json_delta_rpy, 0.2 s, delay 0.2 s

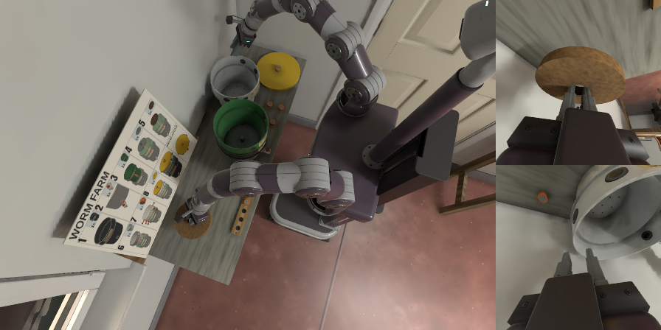R 601 -348 236, 42 25 -87, -51 86 0, 30. L 505 403 142, 26 36 -89, -76 65 4, 15. Base. Camera 225 455 1310, 12 -28 -95, -94 -35 -2

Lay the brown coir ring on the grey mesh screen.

{"left": {"position": {"x": -25.5, "y": -29.4, "z": 27.0}, "rotation": {"roll": -0.9, "pitch": 1.1, "yaw": -3.9}, "grip": 0.32}}
